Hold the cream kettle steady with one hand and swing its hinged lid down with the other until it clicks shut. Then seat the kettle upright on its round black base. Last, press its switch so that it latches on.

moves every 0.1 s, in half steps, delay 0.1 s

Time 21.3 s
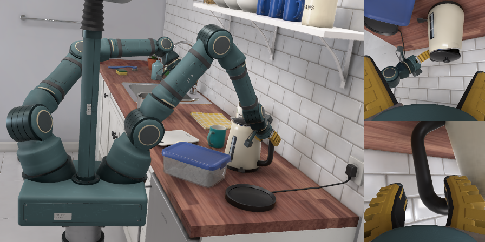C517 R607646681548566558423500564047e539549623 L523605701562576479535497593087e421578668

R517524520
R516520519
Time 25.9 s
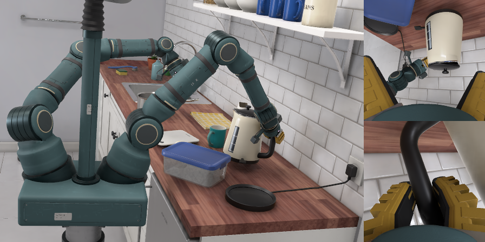C517 R614643685539566565424483563023e544552621 L523605701562576479535497593087e421578668

R534494458508492506500
R545494444506488505500
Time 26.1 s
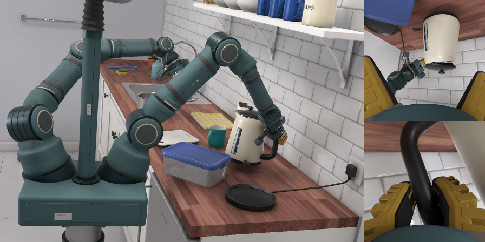C517 R618643681537565566422482561023e545553620 L523605701562576479535497593087e421578668

R549494434505486507500
R550494429505484507500
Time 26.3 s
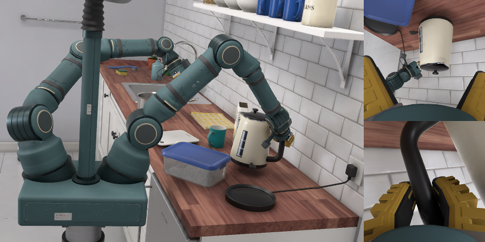C517 R623643674534565568419483556023e548555618 L523605701562576479535497593087e421578668

R542492426508482506500
R534490424508482506500
